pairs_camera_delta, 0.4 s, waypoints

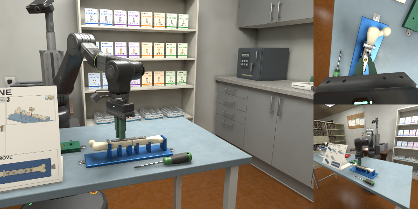R -129 108 868, -1 98 21, -66 -17 73, 12. Base. Camera 1227, 1 -98 -21

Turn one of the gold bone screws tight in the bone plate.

position x=+0 y=+0 z=+0 rotation rx=+0.5 ry=-47.1 rz=-10.2 | base forward=+0 left=+0 turn_left=+0.0
